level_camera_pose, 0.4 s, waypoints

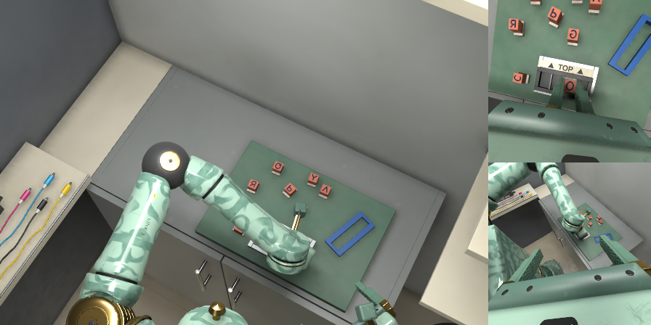R 112 1079 243, -38 65 65, 81 -10 58, 110. L 50 1397 471, 3 92 39, 85 18 -49, 21. Base. Camera 1470, -3 90 44, 100 4 0
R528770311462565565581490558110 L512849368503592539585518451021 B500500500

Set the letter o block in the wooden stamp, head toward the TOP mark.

L511851368517589542587506451000
